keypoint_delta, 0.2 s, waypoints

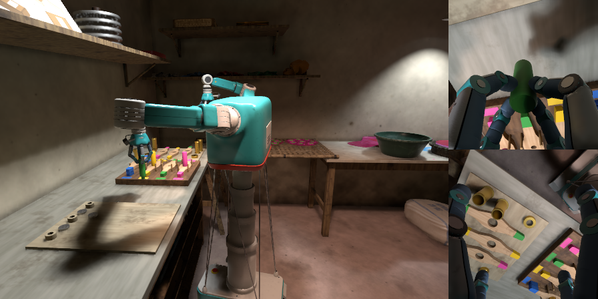R -113 188 1768, 0 100 0, -27 0 -96, 126, tips 0 -73 123, 72 0 123, 0 72 123, -72 0 123. L -371 329 1090, 0 100 0, -89 0 -46, 20, tips 0 17 121, 17 0 121, 0 -17 121, -17 0 121. Base. Camera 499, 0 25 97, 100 1 0

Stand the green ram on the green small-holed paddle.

R500500500 L509497548515501508488500494t500483489i473500483m500527483r527500483 B500500500
